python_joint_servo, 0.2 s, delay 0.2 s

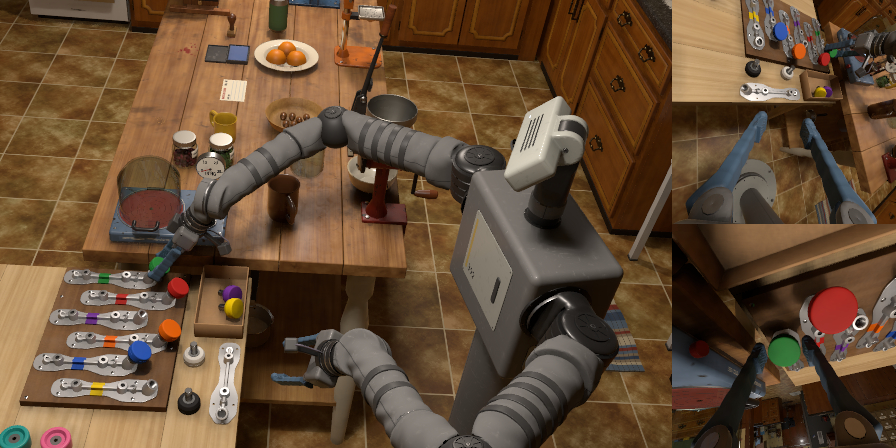R joints 82 52 -99 79 80 -61 74, 713 -410 15, 51 -10 -85, 30 95 6, 56. L joints 103 42 -116 129 -141 41 78, 484 10 122, 40 -58 -70, -45 -80 40, 53. Camera 712 994 1346, -22 -73 -65, -97 21 9
right.servo_j([1.434, 0.900, -1.720, 1.381, 1.390, -1.067, 1.298])
right.gripper.move(0.056)
left.servo_j([1.798, 0.733, -2.021, 2.250, -2.467, 0.720, 1.362])
left.gripper.move(0.053)

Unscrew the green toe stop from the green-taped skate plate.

right.servo_j([1.435, 0.899, -1.722, 1.383, 1.389, -1.069, 1.273])
right.gripper.move(0.037)
